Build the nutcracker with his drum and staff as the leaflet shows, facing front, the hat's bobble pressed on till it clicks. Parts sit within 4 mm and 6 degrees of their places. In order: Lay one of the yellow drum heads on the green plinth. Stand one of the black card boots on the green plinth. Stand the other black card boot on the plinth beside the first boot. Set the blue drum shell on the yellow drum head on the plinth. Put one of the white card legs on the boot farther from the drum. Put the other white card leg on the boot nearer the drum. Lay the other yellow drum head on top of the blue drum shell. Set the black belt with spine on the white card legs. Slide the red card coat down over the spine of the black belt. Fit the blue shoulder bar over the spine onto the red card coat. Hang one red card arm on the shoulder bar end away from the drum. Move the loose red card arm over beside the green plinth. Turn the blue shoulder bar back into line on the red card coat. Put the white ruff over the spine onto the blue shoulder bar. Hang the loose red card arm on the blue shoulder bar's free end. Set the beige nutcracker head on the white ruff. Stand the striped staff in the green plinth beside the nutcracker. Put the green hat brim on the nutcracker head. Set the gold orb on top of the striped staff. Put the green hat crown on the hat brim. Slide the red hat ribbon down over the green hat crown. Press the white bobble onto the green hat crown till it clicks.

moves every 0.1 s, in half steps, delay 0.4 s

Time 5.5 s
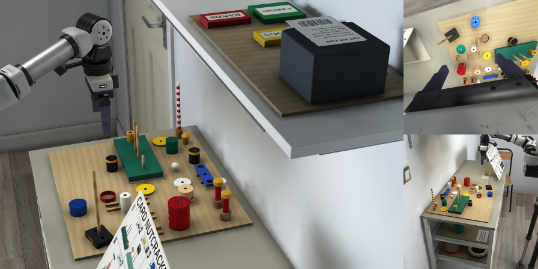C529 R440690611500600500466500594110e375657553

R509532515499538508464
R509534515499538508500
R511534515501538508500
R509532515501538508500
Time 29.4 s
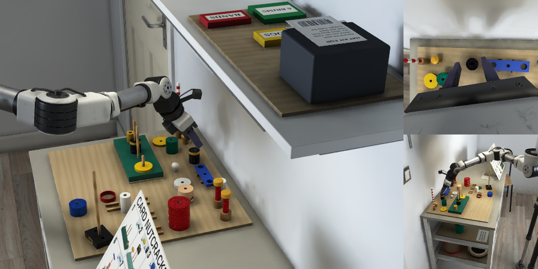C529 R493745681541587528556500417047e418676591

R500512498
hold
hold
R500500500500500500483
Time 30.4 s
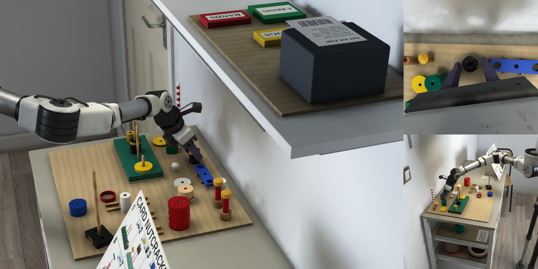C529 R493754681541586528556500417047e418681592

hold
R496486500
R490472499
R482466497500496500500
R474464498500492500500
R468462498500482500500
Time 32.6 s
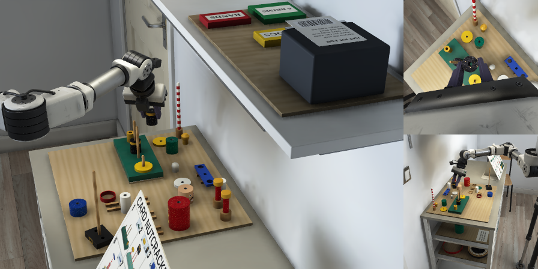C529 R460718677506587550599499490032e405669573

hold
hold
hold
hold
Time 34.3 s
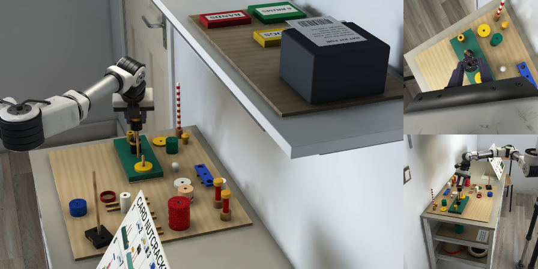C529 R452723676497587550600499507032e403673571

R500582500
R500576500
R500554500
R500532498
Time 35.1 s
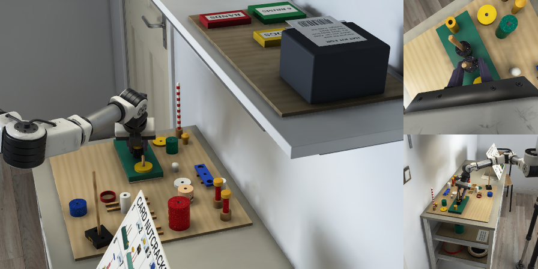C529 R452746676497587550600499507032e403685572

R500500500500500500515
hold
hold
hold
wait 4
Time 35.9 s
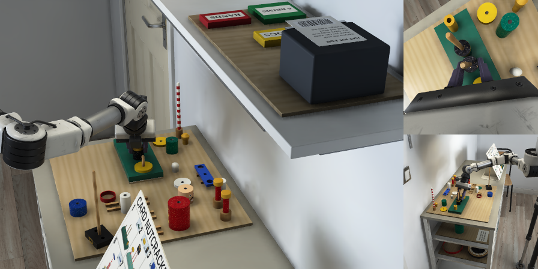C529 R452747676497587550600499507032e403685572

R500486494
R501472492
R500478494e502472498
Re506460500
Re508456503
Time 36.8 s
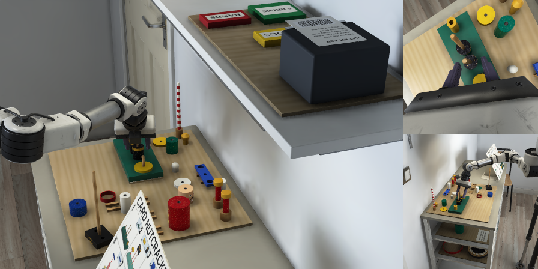C529 R452744675497587550600499507047e404677572

R485474459500506500500
R482486465
R478498464500504502500
R471506452500506502500
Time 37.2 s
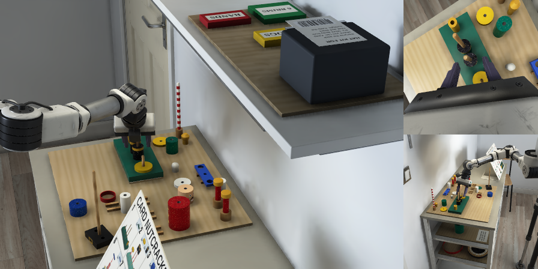C529 R452740672497587550600499507059e402673570

R460510433500508500500
R449512418500510500500
R444516412500512500500
R442518410500512500500
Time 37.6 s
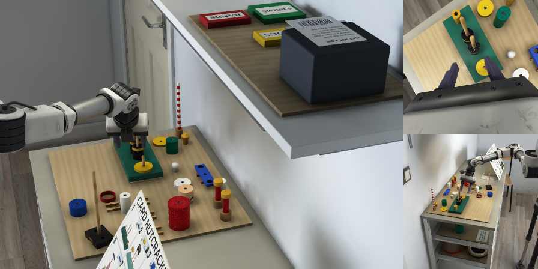C529 R448737664499587550600500503060e395671564

R442520410500512502500
R444518408500510502500
R444518410500510502500
R446518414500510500500
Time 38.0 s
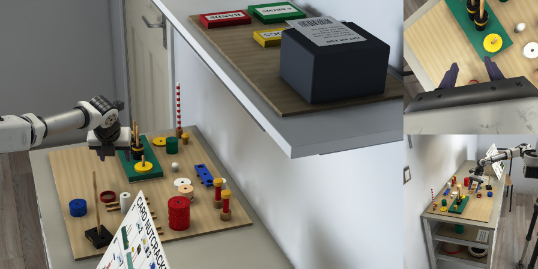C529 R438739647503587550600499495060e376670552

R453516425500510500500
R466512446
R480508469498504502500
hold
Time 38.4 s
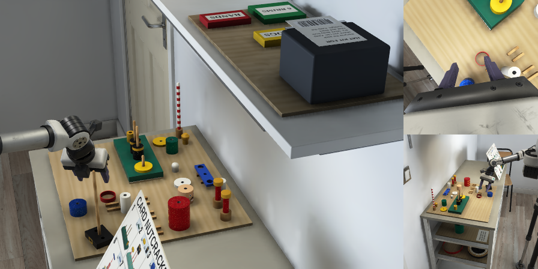C529 R425744625507586550599500486060e346671545

hold
hold
hold
hold
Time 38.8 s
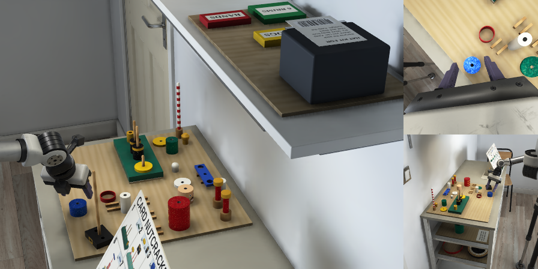C529 R418746615510587549598500481060e336671545

R500510500e500498498
R500520500e504506498
R500534500e506514498
R500542500
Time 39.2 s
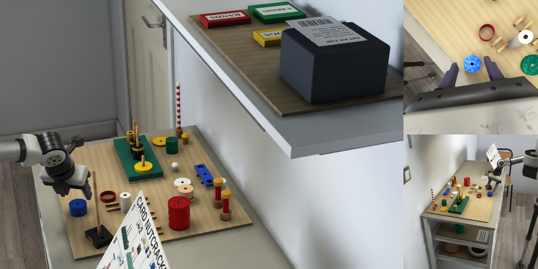C529 R419746615509587549598500481060e336671544

R502536502
R500524500
R498512500
R500504500
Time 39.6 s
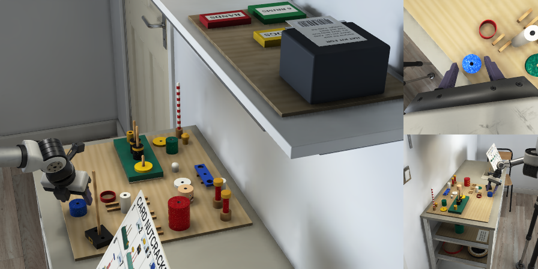C529 R419752615509587549598500481060e337672544

hold
R500500500502500500483
hold
hold
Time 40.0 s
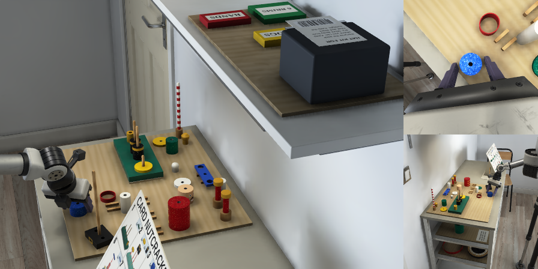C529 R419756615509587549598500481060e338675544

hold
hold
hold
R504488504500500500497
R511476513
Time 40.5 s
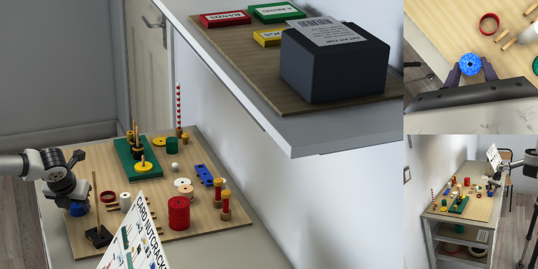C529 R419756615509586550598500481045e338676544

R530466534500506500500
R548462555500514500500
R559458570500520500500
R565454575500526500500
R567454577500528500500e591474518
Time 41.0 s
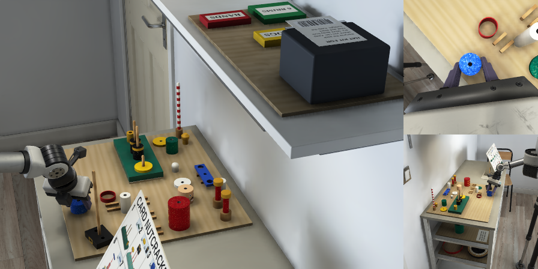C529 R420753617510586549598500481045e342674544

R569454579500530498500
R569460579500530498500
R569468579502528500500
R569482579502528500500
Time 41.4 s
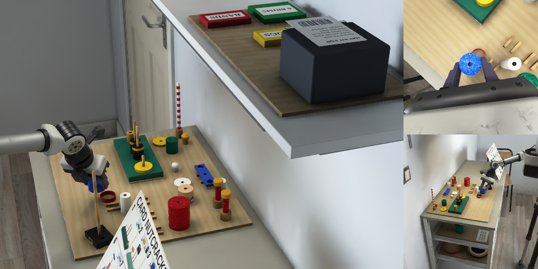C529 R431745630516587547595500467045e356669546

R567496575500528500500
R550506558500522500500
R532510536500514500500
R513506515
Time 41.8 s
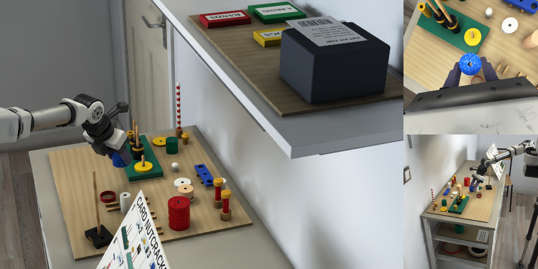C529 R446736648526587543586500448045e377663553

R504502502
hold
hold
hold
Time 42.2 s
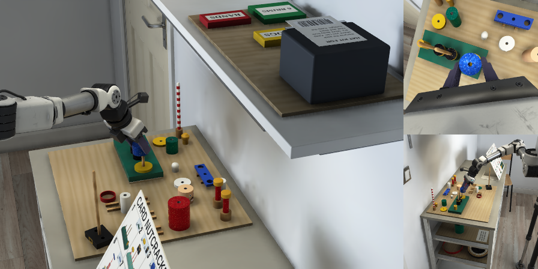C529 R457737661532587538576501435045e393663563

R500506500
R502512500
R502514498
R500514498500500498500
R500514500
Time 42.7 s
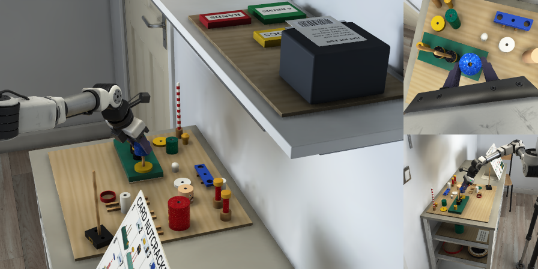C529 R457737661532587538576501435045e393663563

R500512500
R500508500
hold
hold
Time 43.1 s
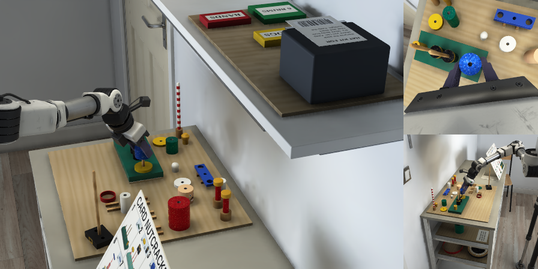C529 R458740661533586538576500435045e394665563

hold
R500516500
R500532500
R500532500
R500526500
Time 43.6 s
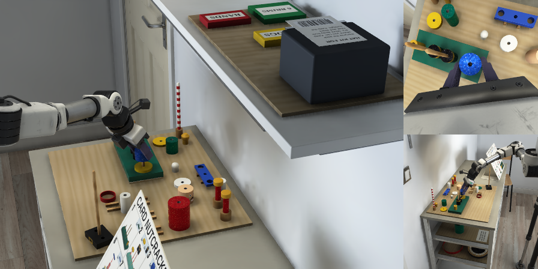C529 R458741661533586538576500435045e394666563

R500514500
hold
hold
R500500500500500500515
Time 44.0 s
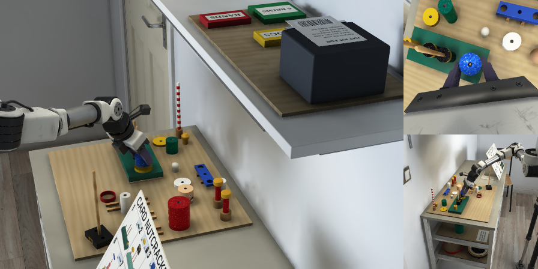C529 R458746661533586539576500435045e394669563

hold
hold
hold
hold
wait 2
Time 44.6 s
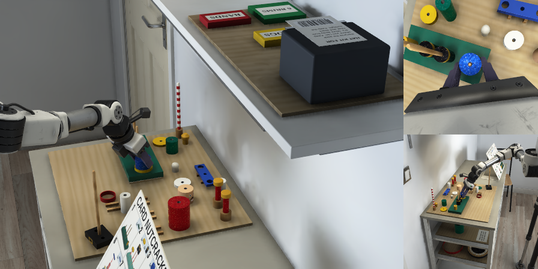C529 R458748661533586539576500435049e395671563

hold
R498488494
R497472484500502500500
R493454461500506500500
R488446439500510500482
R487456423500512500500
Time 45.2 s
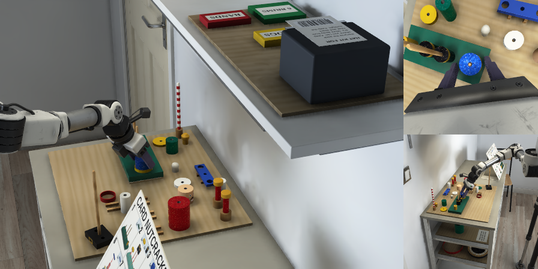C529 R457748661533586539576500435060e394670563

R485472419500514500500
R488486435500512500500
R491496453500508502500
R491504451500508502500
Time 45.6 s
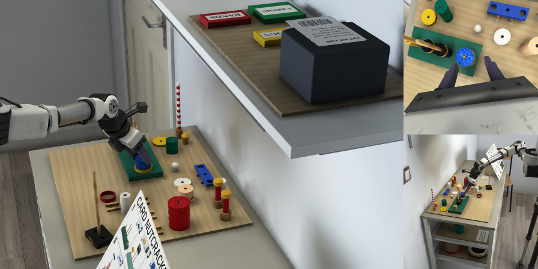C529 R456738651535586537572500431060e383662557

R490508437500512500500
R485514421500514500500
R484520415500514500500
R488520433500512500500
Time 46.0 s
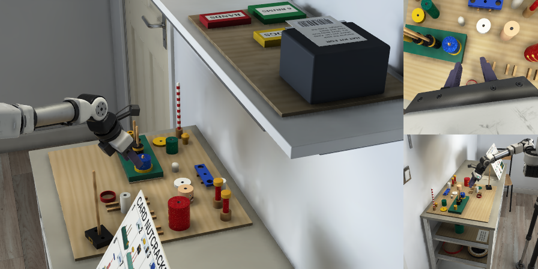C529 R454736637537586534566501425042e373660552

R493516457500508500500
R495510480
R498504494498502500500
hold
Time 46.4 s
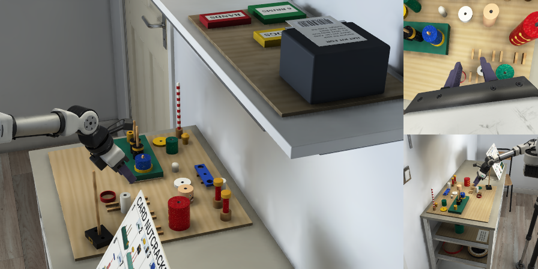C529 R451739621541586530559501419042e360662547

hold
hold
R500510500
R500522500
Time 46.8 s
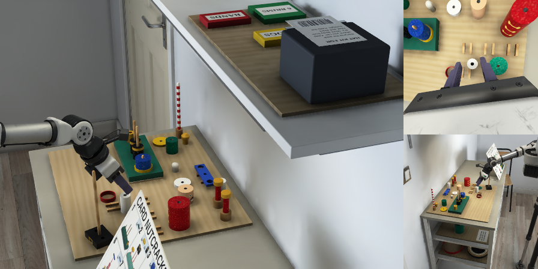C529 R450741617542586528556500417042e358662547

R500536500
R500546500
R500540502
R500528500
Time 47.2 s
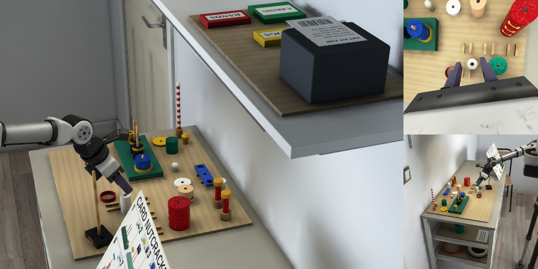C529 R450741617542586528556500417042e358662547

R500514500
hold
hold
R500500500500500500483
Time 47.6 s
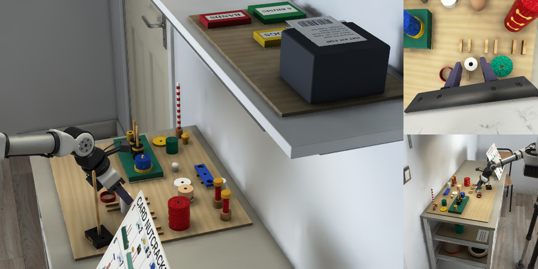C529 R450750617542586528556500417042e360669547

hold
hold
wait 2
R500500500500500500497
hold
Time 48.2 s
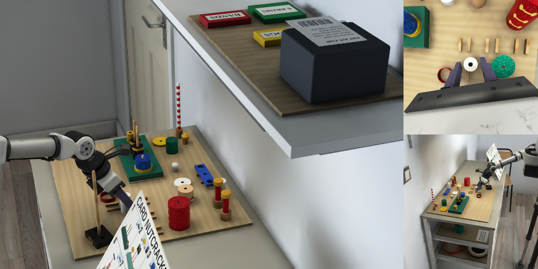C529 R450752617542586528556500417042e360669547

hold
R500488504
R501476512
R502468528500506500500
R501464544500512500500
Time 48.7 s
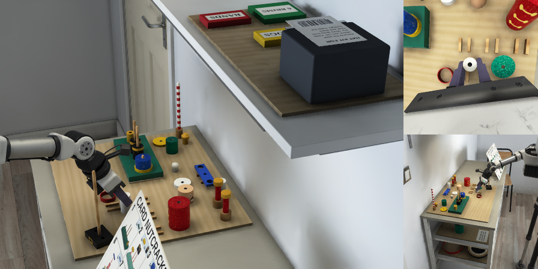C529 R450752617542586528556500417027e360669547

R502458558500522500500
R501454568500530500500
R503450572500534500500
R503450572500536500500
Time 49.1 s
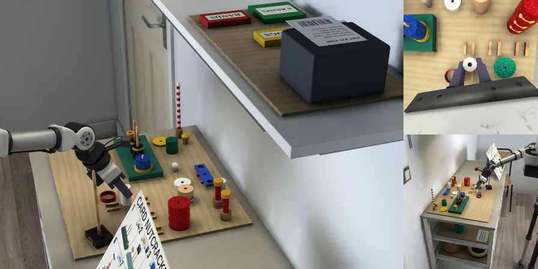C529 R450746622542586527554500416027e361667547

R501450572500538500500
R501450572500538500500
R501450572500536500500
R501450572500536500500
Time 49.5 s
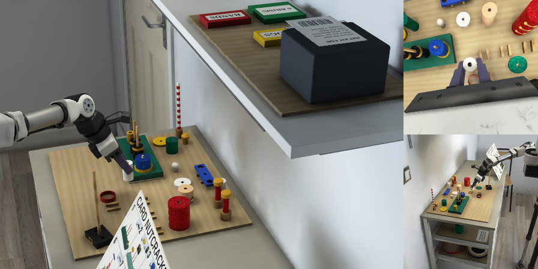C529 R451736636547587517534500406027e372667551

R501452572500536500500
R501456574500536500500
R501466578500538500500
R500476582500538500500
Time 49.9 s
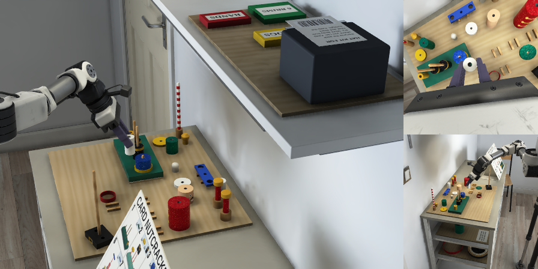C529 R451725651550587503506500400027e392664562

R500488582500536500500
R499500578500532498500e555490606
R498506558500524498500e533476578
R500508536500516500500e516472553
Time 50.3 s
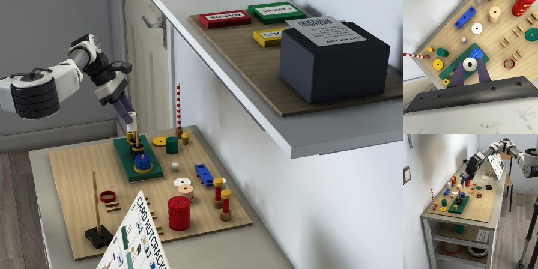C529 R451716670548587487475500403027e415659587

R501504516e504478522
hold
R500500500
hold
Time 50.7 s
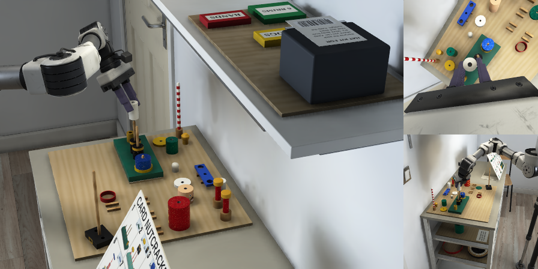C529 R450717682546586479458500409027e422656603

hold
R500506500502500500500
R498512498
R498514498
R500514500
R500514502
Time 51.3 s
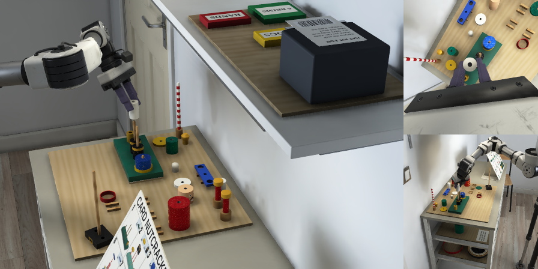C529 R450717683545586478457500410027e423653607

R500512500
R500508500
hold
R500500500
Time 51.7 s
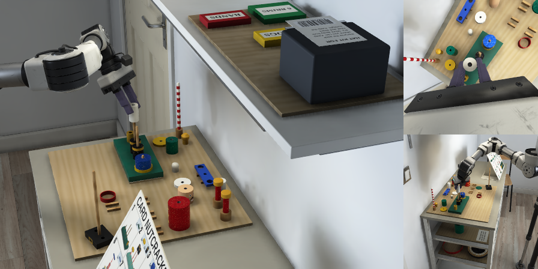C529 R450720683545587479457500410027e423655606

hold
R500502500
R500514500
R500532500
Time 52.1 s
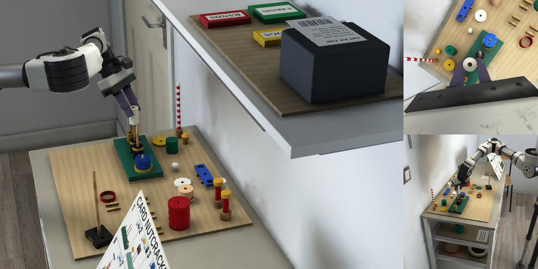C529 R450721683545587479457501410027e423656606

R500552500
R500564500
R500552500
R500530500
R500512500
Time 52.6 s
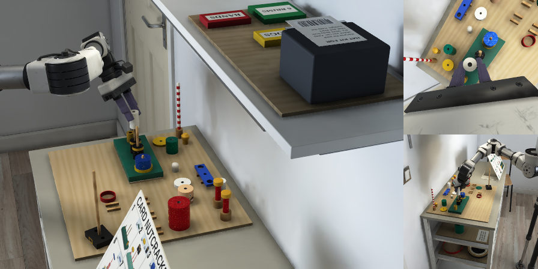C529 R450728683545587479457500410027e424659607

hold
hold
hold
R500500500500500500515
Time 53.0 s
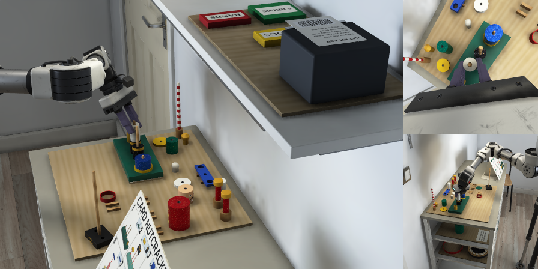C529 R450736683545587479457501410027e425663608

hold
hold
hold
hold
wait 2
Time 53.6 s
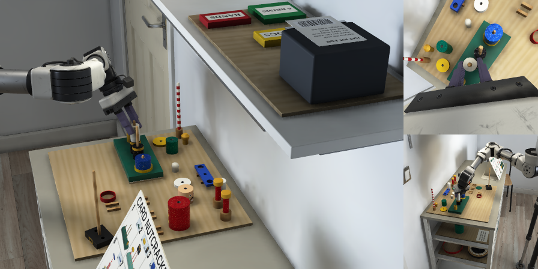C529 R450736683545587479457501410042e425663608

hold
R500484500
R500466500
R502454496500502500500
R511450491
R534458474500504500500
R557470456500508500500
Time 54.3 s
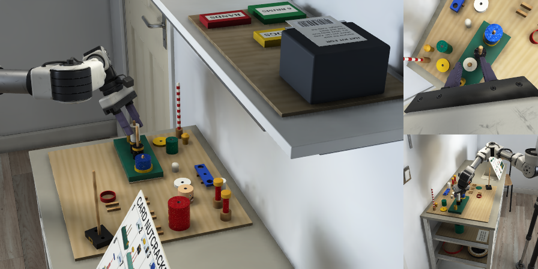C529 R450735683545587479457501410042e425663608

R574484441500510500500
R583492433500510500500
R587498432500508500500
R585500432500508500500
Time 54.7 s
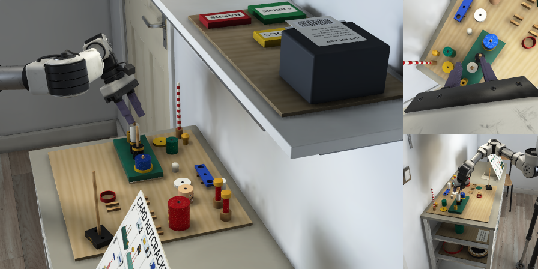C529 R453725681545587478455501411042e423657605

R585502432500510500500
R585504432500510498500
R585514434500508498500
R583524435500508498500
